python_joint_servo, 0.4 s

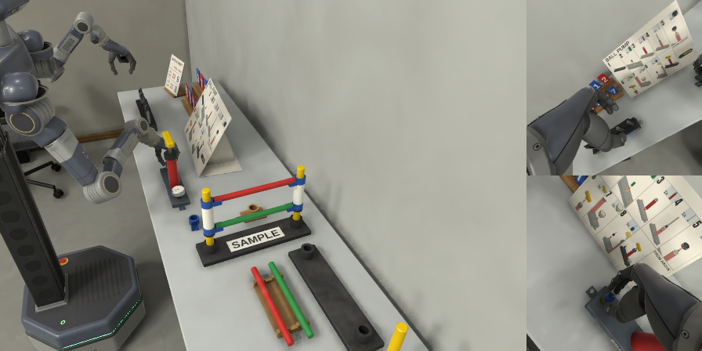R joints 20 33 -75 91 9 -70 40, 475 22 61, -1 -1 -100, 94 34 -1, 25, tips 15 27 124, 24 66 125, 7 67 126, -10 41 62, -22 40 56. L joints 86 69 -50 121 74 -101 19, 379 358 344, -1 0 -100, -100 1 1, 46, tips 15 -16 124, 23 -77 126, 7 -77 125, -10 -40 66, -21 -39 59. Torso joints 603. Base. Camera 308 -1421 1012, 31 75 -59, 93 -37 2
right.servo_j([0.357, 0.573, -1.309, 1.582, 0.157, -1.216, 0.697])
right.gripper.move(0.025)
right.move_thumb(0.015, 0.027, 0.124)
right.move_index(0.024, 0.066, 0.125)
right.move_middle(0.007, 0.067, 0.126)
right.move_ring(-0.010, 0.041, 0.062)
right.move_little(-0.022, 0.040, 0.056)
left.servo_j([1.503, 1.201, -0.869, 2.105, 1.295, -1.757, 0.325])
left.gripper.move(0.046)
left.move_thumb(0.015, -0.016, 0.124)
left.move_index(0.023, -0.077, 0.126)
left.move_middle(0.007, -0.077, 0.125)
left.move_ring(-0.010, -0.040, 0.066)
left.move_little(-0.021, -0.039, 0.059)
torso.move(0.603)
base.move(0.000, 0.000, 0.000)

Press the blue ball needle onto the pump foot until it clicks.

right.servo_j([0.377, 0.571, -1.315, 1.644, 0.159, -1.268, 0.694])
right.gripper.move(0.024)
right.move_index(0.023, 0.066, 0.125)
right.move_ring(-0.010, 0.041, 0.065)
right.move_little(-0.022, 0.040, 0.058)
left.move_thumb(0.015, -0.015, 0.124)
left.move_index(0.023, -0.078, 0.126)
left.move_middle(0.007, -0.078, 0.125)
left.move_little(-0.022, -0.039, 0.059)
